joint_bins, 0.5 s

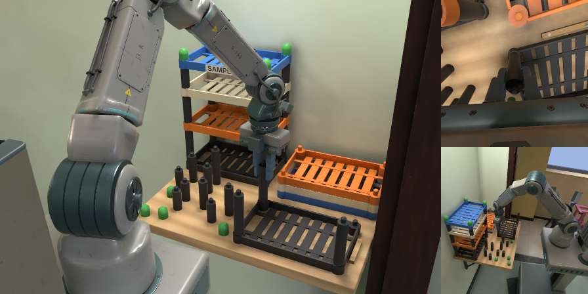R joints -12 45 -34 107 36 41 -27, 517 -116 865, -1 0 -100, -28 -96 1, 22. Torso joints 523. Base. Camera -438 -396 1473, 81 33 -47, 37 -93 -3

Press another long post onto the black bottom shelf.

128 127 128 128 127 129 129 0 129 128 128 128
